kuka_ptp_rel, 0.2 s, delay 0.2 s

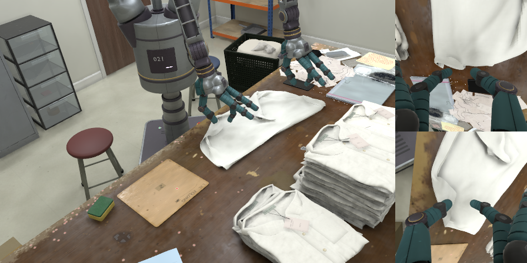R joints -47 73 -16 101 38 8 -63, 557 289 845, 13 22 -97, 40 88 25, 52, tips 0 -41 232, 37 164 207, 0 39 235, -37 164 207. L joints 55 33 -13 120 -42 -7 17, 321 716 867, 20 17 -97, -74 -62 -26, 52, tips 0 42 232, 37 -164 206, 0 -39 234, -37 -164 207. Torso joints 228. Camera 1999 247 1851, -80 -4 -60, 2 99 -10

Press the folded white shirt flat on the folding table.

R: PTP_REL {A1 1.58, A2 1.26, A3 0.77, A4 -0.77, A5 -0.58, A6 -1.00, A7 -0.51}
R: GRIP(52.0)
L: PTP_REL {A1 0.15, A2 0.00, A3 0.11, A4 -0.02, A5 -0.08, A6 0.01, A7 0.01}
L: GRIP(52.2)
